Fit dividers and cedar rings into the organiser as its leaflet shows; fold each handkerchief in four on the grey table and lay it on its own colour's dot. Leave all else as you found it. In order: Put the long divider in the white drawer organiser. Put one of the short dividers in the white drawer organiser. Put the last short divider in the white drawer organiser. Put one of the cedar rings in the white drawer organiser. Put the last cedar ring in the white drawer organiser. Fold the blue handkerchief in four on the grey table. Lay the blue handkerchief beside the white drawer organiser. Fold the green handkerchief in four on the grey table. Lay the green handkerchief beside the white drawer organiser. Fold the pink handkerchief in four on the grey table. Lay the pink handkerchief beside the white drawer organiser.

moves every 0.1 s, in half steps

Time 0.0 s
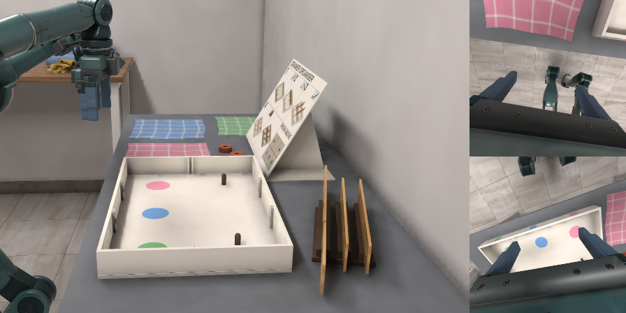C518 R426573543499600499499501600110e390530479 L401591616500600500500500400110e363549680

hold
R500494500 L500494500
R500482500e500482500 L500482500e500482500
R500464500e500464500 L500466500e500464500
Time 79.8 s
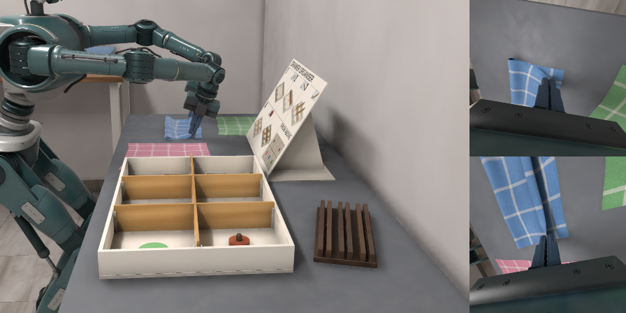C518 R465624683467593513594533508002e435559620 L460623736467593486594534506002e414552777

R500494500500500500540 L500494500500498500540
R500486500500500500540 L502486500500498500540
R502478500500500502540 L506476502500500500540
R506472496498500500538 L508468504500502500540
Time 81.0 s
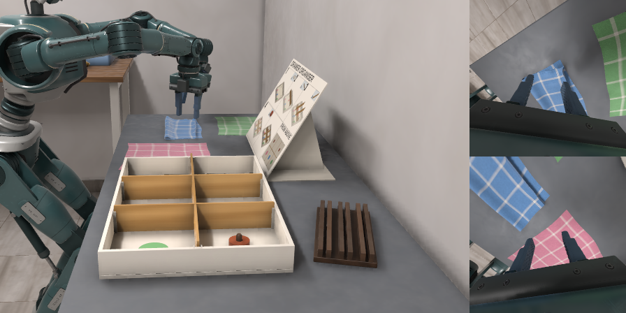C518 R462606666498600501590503456052e430538601 L458613739480598497579515441052e410545782

R476488432494554492500 L486502502494558484500
R475492426498558500500 L486502502492560484500
R475496422500558502500 L486500502492560484500
R475498422500558502500 L484500502494560486500
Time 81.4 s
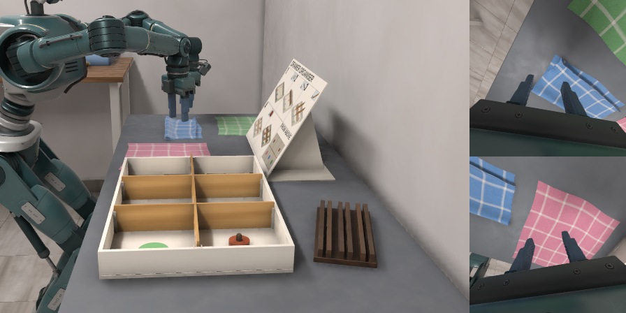C518 R457604650500600500563500422052e423535587 L455613739491600499546503411052e405545789

R475498422498558500500 L484502502494556486500
R475498422498558500500 L488502500494552486500
R475496424500556500500e450498442 L490500500494542490500e480498518
R478498430500552502500 L492500500496528494500
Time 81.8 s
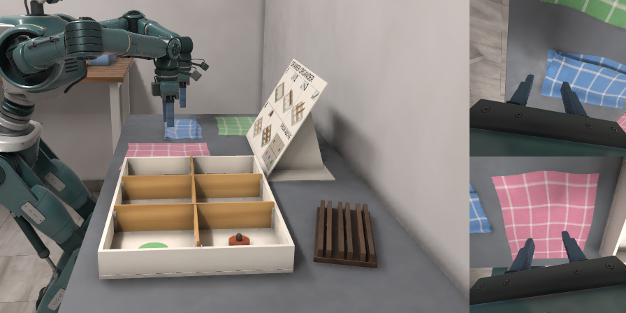C518 R451603633500600500524500403052e412535573 L452613739500600496512496401052e400545794

R482498448500540502500 L496500500498514496500
R488500464500526500500
R494500482500512500500
hold
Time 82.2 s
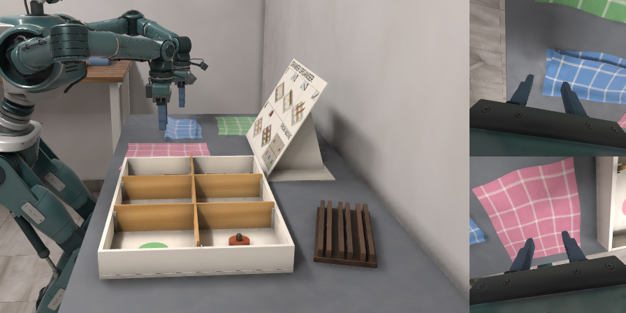C518 R449603626500600500507500400052e406537566 L452613739501600495508495400052e399545795

hold
hold
hold
L504520496502498500500
L510538492502494500500
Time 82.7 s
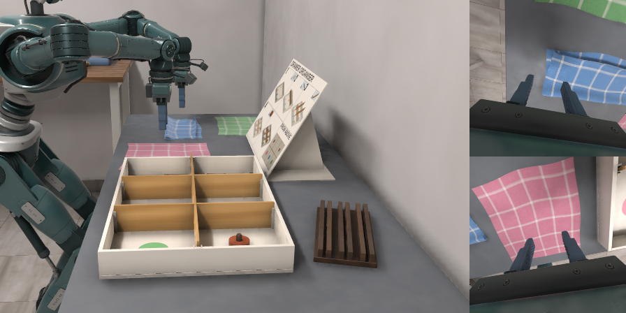C518 R449603627500600500508500400052e406537566 L452615739501600496508496400052e400546794

L510548492500492500500
L506548494500494500500
R500500500 L504540498
L502528498
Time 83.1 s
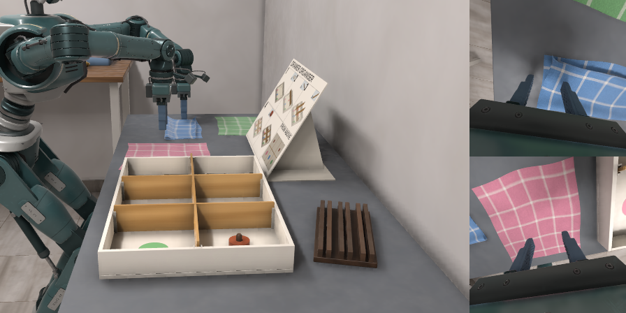C518 R449603627500600500508500400052e406537566 L454625738501600496513496401052e403550792

L500520498
L500514500
L500508500
hold
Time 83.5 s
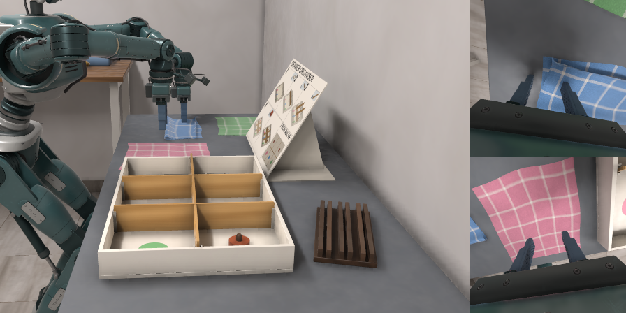C518 R449603627500600500508500400052e406537566 L454627737501600497513497401052e403551791

hold
L502508492498500500460
L502508484498500500460
L504508476498500500460
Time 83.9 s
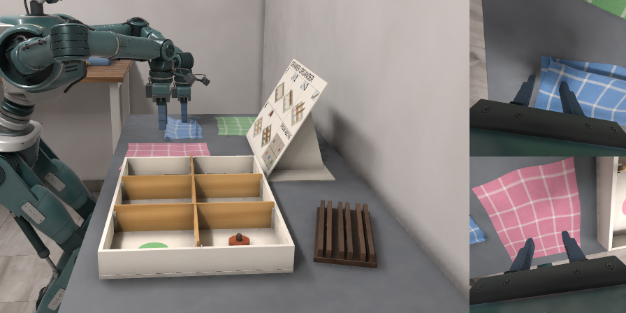C518 R449603627500600500508500400052e406537566 L454627736501600497513497401041e404551790

L502508478500500500460
L500508488
hold
L498510502500500502500
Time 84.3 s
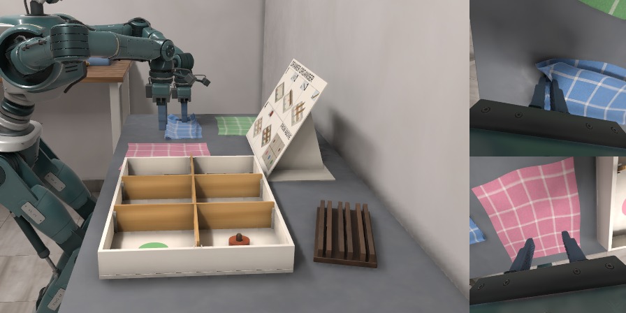C518 R449603626500600500508500400052e406537566 L455627733501600496513496401009e406551789

hold
hold
hold
hold
L500498490502500502500
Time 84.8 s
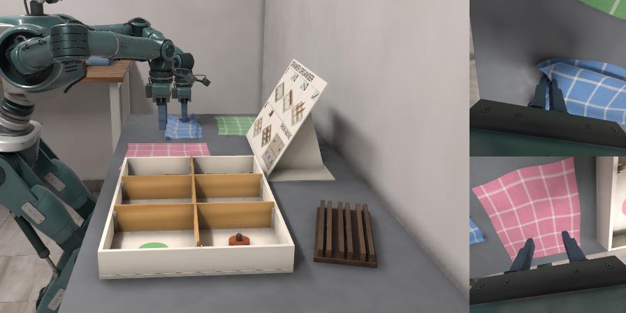C518 R449603627500600500508500400052e406537566 L454627733501600496513496401007e406551789

L502484476506500502500
L506464460508500500500e524476466
L506452450508500500500e528466456
L506450448508500500500
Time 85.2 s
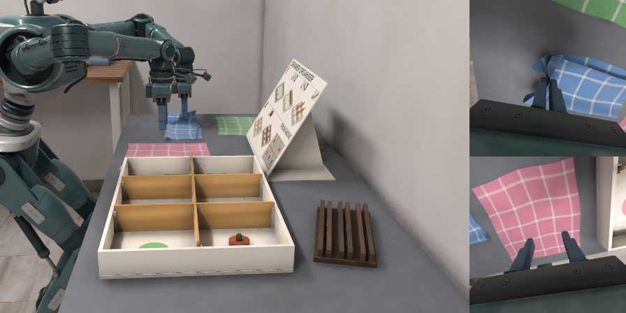C518 R449603627500600500508500400052e406537566 L456619724500600502513502401007e411547782

L508452452508500500500
L506462462506500502500
L504474472504500502500
L502486486
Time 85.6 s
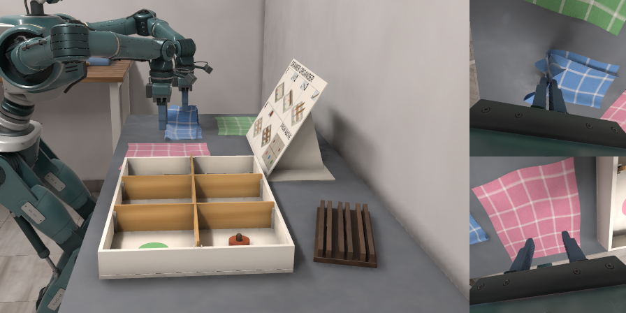C518 R449603627500600500508500400052e406537566 L457612716499600506513507401007e415542773

L500496496
hold
hold
hold
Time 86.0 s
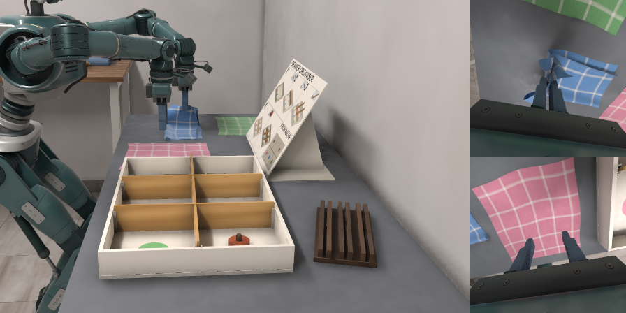C518 R449603627500600500508500400052e406537566 L457611716499600506513506401007e415542773

hold
hold
hold
hold
